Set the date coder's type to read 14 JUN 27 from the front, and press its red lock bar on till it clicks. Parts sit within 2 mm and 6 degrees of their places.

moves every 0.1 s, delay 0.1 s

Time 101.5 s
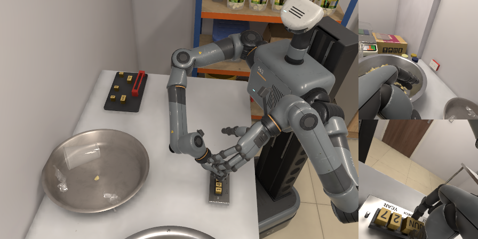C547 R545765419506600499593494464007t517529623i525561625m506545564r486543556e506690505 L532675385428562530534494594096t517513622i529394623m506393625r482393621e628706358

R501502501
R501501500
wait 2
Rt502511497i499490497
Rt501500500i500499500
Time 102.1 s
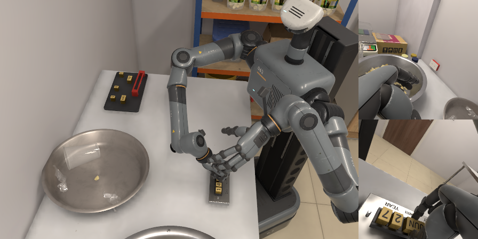C547 R545765419505600499593495464009t516528623i525562625m506545564r486543556e506690505 L532676385428562530534494594096t517513622i529394623m506393625r482393621e628706358

Rt500499500i500501500
Rt500499500i500502500
Rt500499500i500502500
Rt500498500i500503500
Rt501495500i501505500m500499504r500499504
Rm500500506r500499505
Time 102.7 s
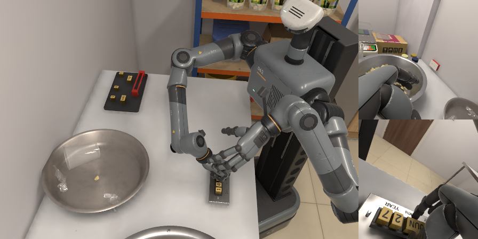C547 R545766419505600499593495464012t516526624i525564625m506545564r486543556e506690505 L532676385428562530534494594096t517513622i529394623m506393625r482393621e628706358

R500500500t500498500m500501507r500499505
Rt500501500m500500506r500499506
R500495500i500501500m500500505r500499505
R500485500r500499504
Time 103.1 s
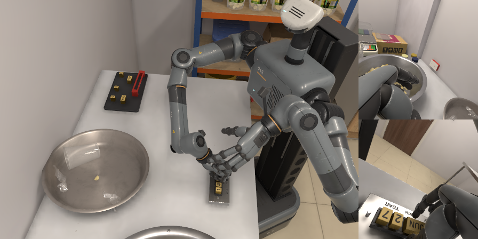C547 R545766419505600499593495464017t517523624i525568625m506544572r487541563e506690505 L532676385428562530534494594096t517513622i529394623m506393625r482393621e628706358

R498476504499498500500m500500502
R494472511500494500500r500500501
R488476518500489500500t500495500i500505500
R484486525500484500500
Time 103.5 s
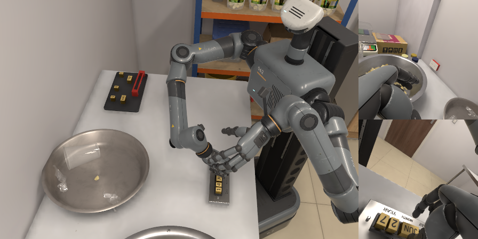C547 R543755422505600499595495470016t517524624i526569625m506544575r487540566e505684509 L532675385427562530534494594096t517513622i529394623m506393625r482393621e628706358

R482496529501482500500t500495500
R481500531501481500500i500502500
R481501531501481500500
R481501531501481500500
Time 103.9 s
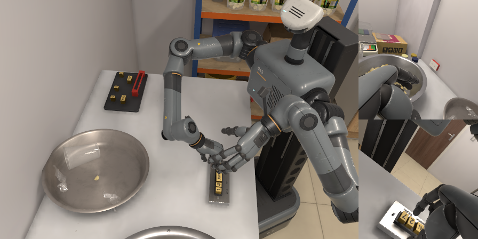C547 R535753435505600500600495496024t517519624i526574625m506544575r487540566e504683515 L532676385428562530534494594096t517513622i529394623m506393625r482393621e628706358

R481501531501481500500
R481501531501481500500
R481500531501481499500
R481501531501480500500
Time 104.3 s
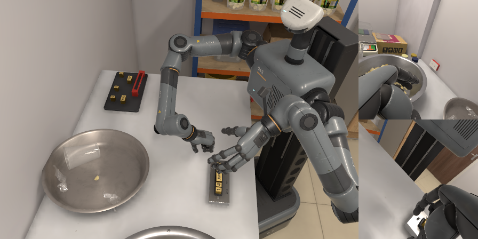C547 R527753448505600502597495524024t517519624i526574625m506544575r487540566e503681519 L532676385428562530534494594096t517513622i529394623m506393625r482393621e628706358

R482501530500481500500
R482501531501481500500
R481501531501481500500
R481500531501481500500
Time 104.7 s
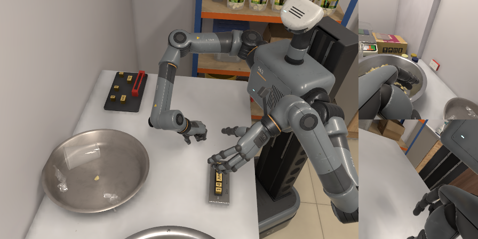C547 R519753461504600503586495551024t517519624i526574625m506544575r487540566e503679525 L532675385428562530534494594096t517513622i529394623m506393625r482393621e628706358

R481500531501481500500
R481500531501480500500
R481500531500480500500
R481501531500481501500
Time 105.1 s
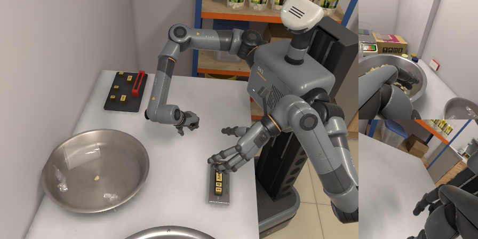C547 R512753473504600504571495570024t517519624i526574625m506544575r487540566e503676529 L532676385428562530534494594096t517513622i529394623m506393625r482393621e628706358

R482501531501481501500e502489513
R482500531501481500500e503488514
R486500523501486500500
R494500511501493500500
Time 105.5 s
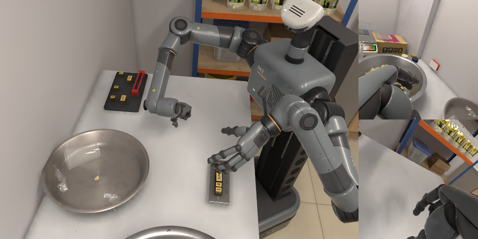C547 R503754486502600505548495588024t517519624i526574625m506544575r487540566e504672536 L532675385428562530534494594096t517513622i529394623m506393625r482393621e629705358

hold
hold
hold
R500500500
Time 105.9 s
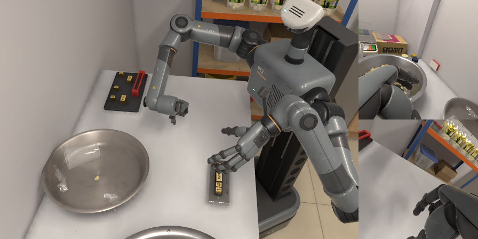C547 R502754489502600505542494590024t517519624i526574625m506544575r487540566e505671538 L532676385428562530534494594096t517513622i529394623m506393625r482393621e629706358

R498500502500499500500
R492500513500492500500
R485500525500485500500
R482500531500482500500
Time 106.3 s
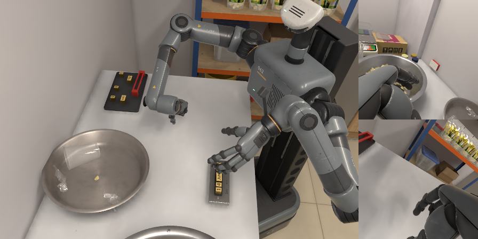C547 R499754492501600506535494594024t517518624i526574625m506544575r487540566e506669541 L532676385428562530534494594096t517513622i529394623m506393625r482393621e629706358

R482500531500481500500
R482499530500481500500
R481500530500481500500
R481500531500482501500
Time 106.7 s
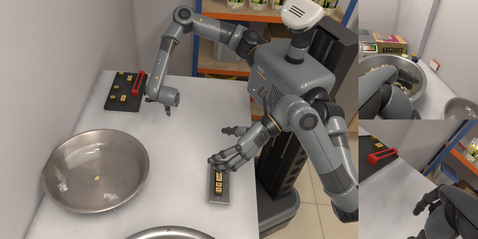C547 R491754506500600505507495600024t517519624i526574625m506544575r487540566e509666552 L532675385428562530534494594096t517513622i529394623m506393625r482393621e629706358

R482499531500482501500
R482499531501481500500
R482500531501481500500
R482500530500481500500e519492525
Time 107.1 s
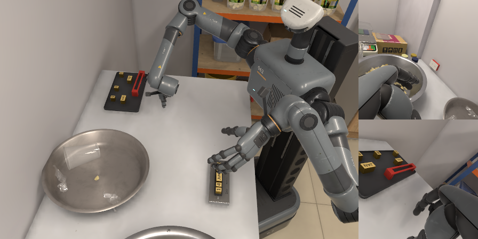C547 R483754519498600505479495598024t517519624i526574625m506544575r487540566e516663564 L532675385428562530534494594096t517513622i529394623m506393625r482393621e629706358

R482500530500481500500
R482499531500482501500
R482500532500482501500
R482500531500481500500
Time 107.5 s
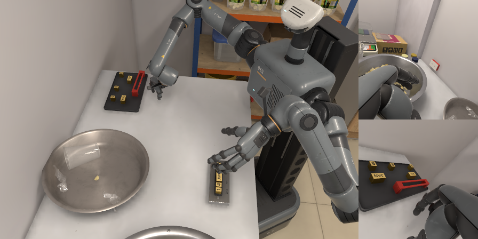C547 R476754531497600504456495590024t517518624i526574625m506544575r487540566e523661572 L532676385428562530534494594096t517513622i529394623m506393625r482393621e628706358

R482500531501481500500
R482500531500482501500
R482500531500482501500
R482500531500481500500
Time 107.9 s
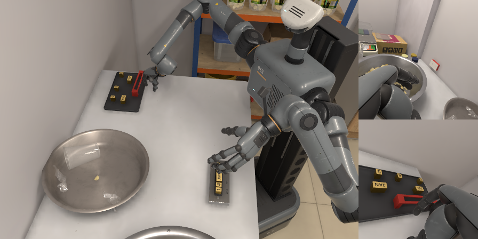C547 R467754546496600503430495572024t517518624i526574625m506544575r487540566e538663585 L532676385428562530534494594096t517513622i529394623m506393625r482393621e628706358

R482500531500481500500
R482500531500482501500
R482500529499483500500
R484503526499485500500
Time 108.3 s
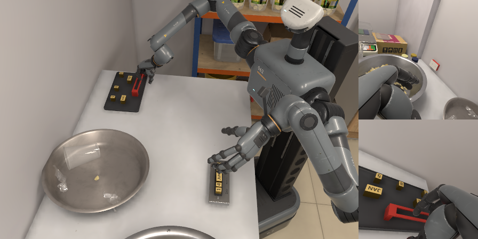C547 R459754559495600502413494549024t517518624i526574625m506544575r487540566e547664591 L532675385428562530534494594096t517513622i529394623m506393625r482393621e628706358

R487507522499487501500
R493512513500492501500
R498514505500497500500
R499509500
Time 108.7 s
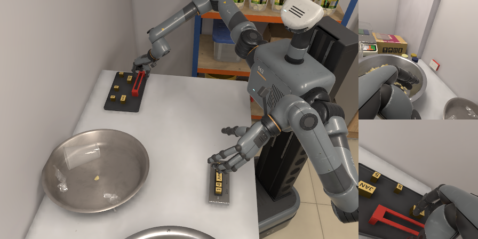C547 R454758566494600501406494535024t517519624i526574625m506544575r487540566e547664591 L532675386428562530534494594096t517513622i529394623m506393625r482393621e628706358

hold
hold
hold
R495504505
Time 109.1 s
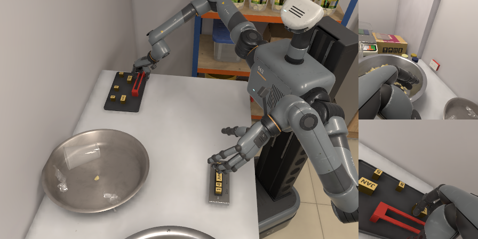C547 R454759566494600501406494535024t517519624i526574625m506544575r487540566e546664590 L532675385428562530534494594096t517513622i529394623m506393625r482393621e628706358

R490508510499501501500
R489513511
R491516510
R495514506
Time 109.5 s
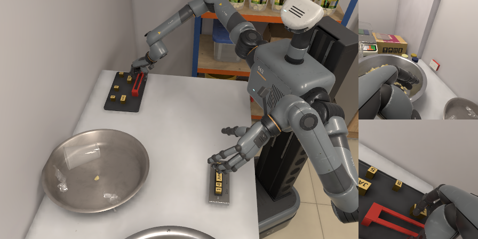C547 R449765570494600500407494535024t517518624i526574625m506544575r487540566e541665588 L532675385428562530534494594096t517513622i529394623m506393625r482393621e628706358

R499511502
R500507500
R500506500
hold
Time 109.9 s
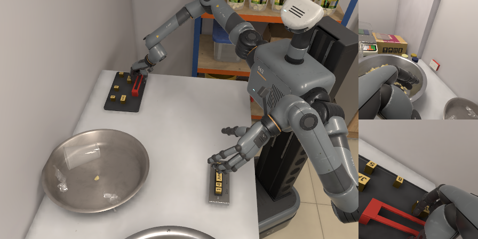C547 R449768571494600500407494536024t517518624i526574625m506544575r487540566e539666587 L532675385428562530534494594096t517513622i529394623m506393625r482393621e628706358

hold
hold
Rt500506500i499494500
hold
Ri499494500
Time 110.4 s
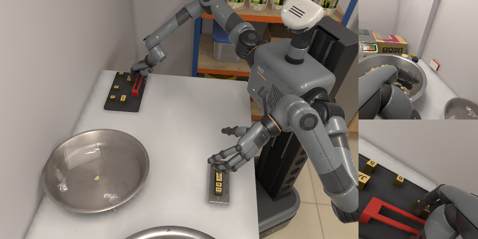C547 R449769571493600500407494536018t517522624i526570625m506544575r487540566e539666587 L532675385428562530534494594096t517513622i529394623m506393625r482393621e628706358

Rt500504500i499494500
Rt500501500i500498500
Rt501504499i500494498
Rt501509498i499490497m500500497r500500497
Rt501513497i499487496
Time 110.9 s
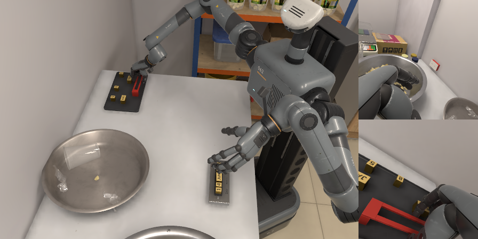C547 R449769571493600500407494536015t517524624i525567625m506544575r487540566e539666587 L532675385428562530534494594096t517513622i529394623m506393625r482393621e628706358

Rm500500497r500500497
Rt502514497i499487496m500500497r500500497
Rm500500497r500500497
Rm500500497r500500497
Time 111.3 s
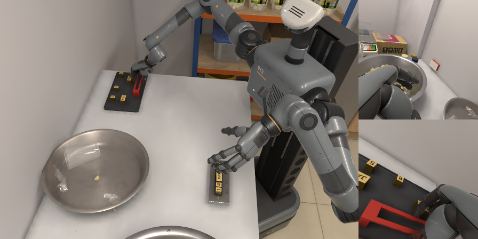C547 R449769571493600500407494536014t515525623i525566625m506544570r487541562e539666587 L532675385428562530534494594096t517513622i529394623m506393625r482393621e628706358

hold
R500495500m500500497r500501497
R500485500
R501474498
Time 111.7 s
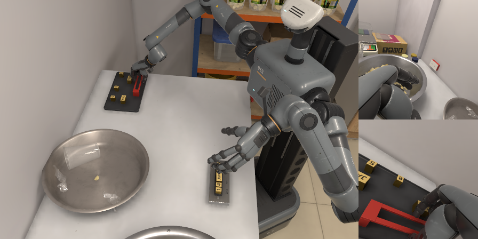C547 R449767571494600500407494536014t515525623i525566625m506544567r487541559e540665588 L532676385428562530534494594096t517513622i529394623m506393625r482393621e628706358

R502464496499502500500t504513497m500500497r500501498
R507466488499507500500
R514476477500513499500
R517487469501517499500
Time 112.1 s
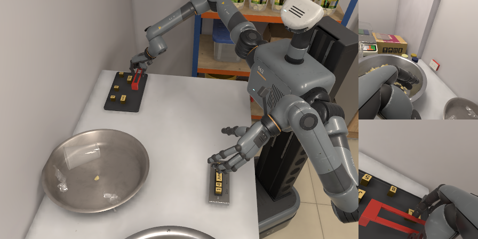C547 R451754567493600500410494542014t516525623i525566625m506544564r486542557e547664591 L532675386427562530534494594096t517513622i529394623m506393625r482393621e628706358

R518495467500519500500
R519499466500519500500
R520500467501519500500
R520500467501519500500
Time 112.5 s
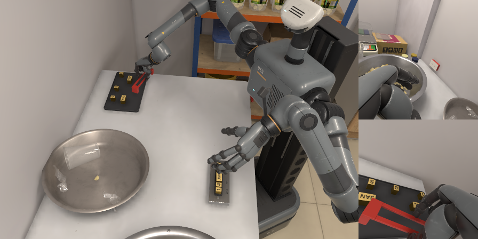C547 R460751554494600501424494565014t517525623i525566625m506544564r486542556e541663587 L532676385428562530533494594096t517513622i529394623m506393625r482393621e628706358

R520501466500519500500e471495479
R519501466500519500500e470496477
R519500467501519500500e470498475
R521502467500520499500
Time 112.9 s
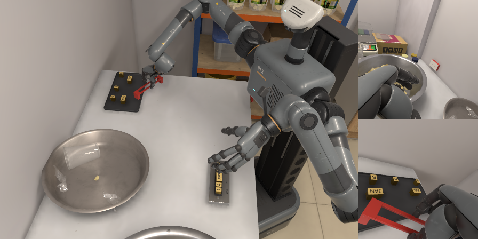C547 R468751540494600503446494584014t517525623i525566625m506544564r486542556e529662578 L532676385428562529533494594096t517513622i529394623m506393625r482393621e629706358

R519500467500519499500
R519500467500519499500
R520500466500519500500
R520501467500519500500
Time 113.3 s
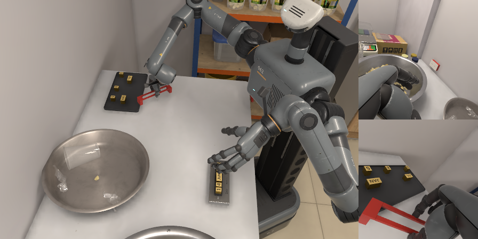C547 R477751526496600505472494596014t517525623i525566625m506544564r486542556e518663567 L532676385428562529533494594096t517513622i529394623m506393625r482393621e629706358

R520501468500519499500
R519500468500519499500
R519500468500518500500e485506472
R520500468500518500500e487506473
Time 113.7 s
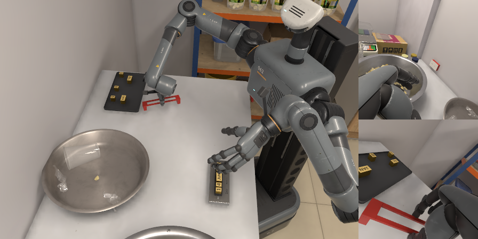C547 R486751512498600506500494600014t517525623i525566625m506544564r486542556e510666554 L532675385428562529533494594096t517513622i529394623m506393625r482393621e629706358

R520500468499519500500e489507475
R520500468499519499500
R519500468500519499500
R515500475500514500500
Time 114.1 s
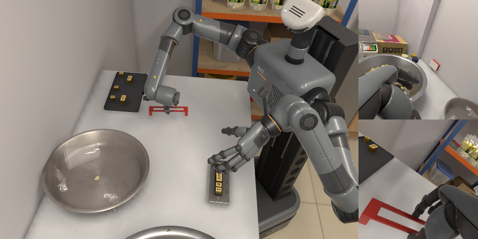C547 R495751498500600506528494596014t517525623i525566625m506544564r486542556e506670543 L532675385428562529533494594096t517513622i529394623m506393625r482393621e629706358

R507501488499507500500
hold
hold
hold
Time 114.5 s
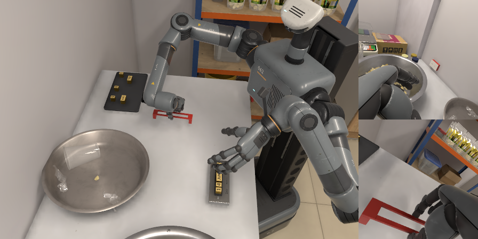C547 R498751493500600506538494593014t517525623i525566625m506544564r486542556e505671541 L532675385428562530534494594096t517513622i529394623m506393625r482393621e629706358

hold
R509499486500507500500
R517499473500515500500
R520500468500519500500
